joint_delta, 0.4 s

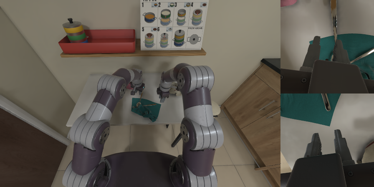R joints -4 33 9 92 -1 43 -91, 512 -161 83, 6 0 -100, 99 9 6, 28. L joints -19 40 20 63 -3 44 -9, 588 13 78, 23 -4 -97, -49 -87 -8, 27. Torso joints 568. Base. Head 0 48. Camera 22 -1 692, 67 0 -74, 0 -100 0

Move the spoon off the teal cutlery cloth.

R496521493477497537517500 L493539489467497520674500 B500500500
